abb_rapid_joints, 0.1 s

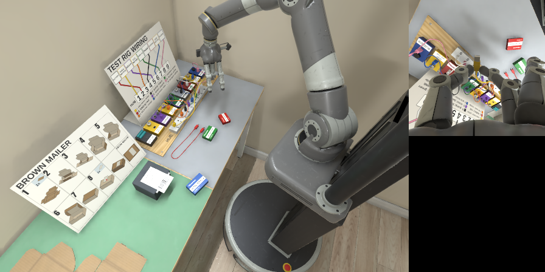R joints 29 41 22 89 -35 64 -166, 650 -140 984, -1 1 -100, -84 54 2, 10, tips 0 -18 176, 30 111 168, 0 15 178, -30 100 174. Torso joints 814. Base. Camera 64 595 1777, 37 -44 -82, -76 -65 0
MoveAbsJ [28.9,41.5,22.1,88.6,-34.7,63.5,-165.5], vmax, fine, tool0;
g_MoveTo 10.2;
Set_thumb [0.0,-18.5,176.0];
Set_index [30.3,110.9,168.2];
Set_middle [0.0,15.1,177.8];
Set_ring [-30.3,100.1,173.8];
Set_torso [813.6];
Set_base [0.0,0.0,0.0];

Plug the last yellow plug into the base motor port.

MoveAbsJ [28.7,48.2,21.0,80.9,-36.5,64.3,-168.9], vmax, fine, tool0;
g_MoveTo 0.0;
Set_thumb [0.0,-13.1,174.0];
Set_index [30.3,111.2,168.5];
Set_middle [0.0,8.0,174.9];
Set_ring [-30.3,99.8,173.9];
